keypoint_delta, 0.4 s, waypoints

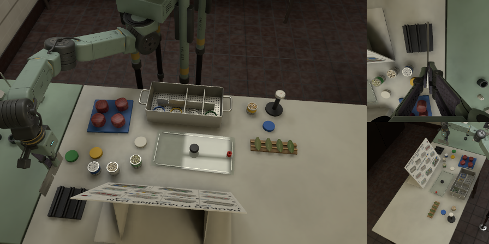R -397 790 402, -1 100 0, -99 -1 17, 2. Base. Camera 933, 0 82 57, 100 0 0

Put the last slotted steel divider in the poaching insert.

R536484666497500499507501501
